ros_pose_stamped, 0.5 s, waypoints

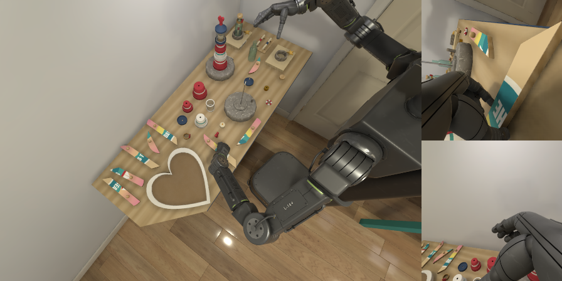R 556 -16 1269, -12 77 -62, 97 21 7, 81, tips 13 -10 103, 18 89 104, 3 90 105, -11 90 102, -24 88 86. L 424 335 834, 49 5 -87, -11 99 0, 22, tips 13 -15 105, 13 -63 106, 5 -37 62, -8 -34 56, -18 -33 50. Base. Camera 214 546 1792, 28 -21 -94, -66 -75 -3
right_pose: {position: {x: 0.5555, y: -0.0157, z: 1.2685}, orientation: {x: -0.554, y: -0.711, z: -0.297, w: 0.315}}
right_gripper: {position: 0.0806}
right_thumb: {thumb_x: 0.0125, thumb_y: -0.0103, thumb_z: 0.1033}
right_index: {index_x: 0.0178, index_y: 0.0890, index_z: 0.1043}
right_middle: {middle_x: 0.0033, middle_y: 0.0896, middle_z: 0.1053}
right_ring: {ring_x: -0.0106, ring_y: 0.0899, ring_z: 0.1022}
right_little: {little_x: -0.0236, little_y: 0.0878, little_z: 0.0858}
left_pose: {position: {x: 0.4243, y: 0.3354, z: 0.8337}, orientation: {x: -0.053, y: 0.966, z: 0.014, w: 0.253}}
left_gripper: {position: 0.0222}
left_thumb: {thumb_x: 0.0129, thumb_y: -0.0150, thumb_z: 0.1046}
left_index: {index_x: 0.0129, index_y: -0.0629, index_z: 0.1056}
left_middle: {middle_x: 0.0053, middle_y: -0.0367, middle_z: 0.0620}
left_ring: {ring_x: -0.0079, ring_y: -0.0341, ring_z: 0.0558}
left_little: {little_x: -0.0182, little_y: -0.0326, little_z: 0.0497}
base: {forward: 0.0000, left: 0.0000, turn_left: 0.000}

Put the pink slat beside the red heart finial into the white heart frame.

right_pose: {position: {x: 0.5553, y: -0.0159, z: 1.2686}, orientation: {x: -0.553, y: -0.711, z: -0.297, w: 0.316}}
left_pose: {position: {x: 0.4246, y: 0.3347, z: 0.8315}, orientation: {x: -0.057, y: 0.967, z: 0.015, w: 0.249}}
left_gripper: {position: 0.0034}
left_thumb: {thumb_x: 0.0130, thumb_y: -0.0242, thumb_z: 0.1037}
left_index: {index_x: 0.0139, index_y: -0.0520, index_z: 0.1040}
left_middle: {middle_x: 0.0053, middle_y: -0.0367, middle_z: 0.0609}
left_ring: {ring_x: -0.0079, ring_y: -0.0341, ring_z: 0.0543}
left_little: {little_x: -0.0172, little_y: -0.0327, little_z: 0.0498}
